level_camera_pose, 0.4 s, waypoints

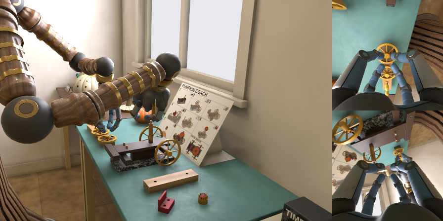R -80 317 1026, -31 72 62, -68 -62 38, 31, tips 0 -25 178, 25 0 179, 0 25 179, -25 0 179. L -262 455 1208, 0 100 0, -24 0 -97, 33, tips 0 26 178, 26 0 179, 0 -26 179, -26 0 179. Base. Camera 546, 1 29 96, 100 -3 0
R480579506469572562432438538031t500500500i500500500m500500500r500500500 L434614552500600500476500403033t500500500i500500500m500500500r500500500 B500500500

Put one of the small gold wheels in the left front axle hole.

R473580511468571563414450513030t500499500
